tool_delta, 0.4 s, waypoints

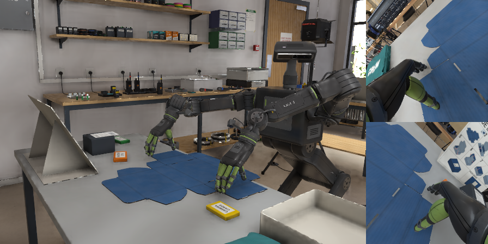R -85 386 1287, 5 100 2, -80 5 -60, 96, tips 15 -12 123, 21 106 124, 4 106 125, -13 107 122, -28 104 102. L 164 392 956, 6 100 5, 80 -8 59, 96, tips 15 12 123, 21 -106 124, 4 -106 125, -13 -107 122, -28 -104 102. Base. Camera 1202, 0 20 98, 100 -1 0

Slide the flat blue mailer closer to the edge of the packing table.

R497499521500500501500t500500500i500500500m500500500r500500500l500500500 L502499520500500500500t500500500i500500500m500500500 B500500500
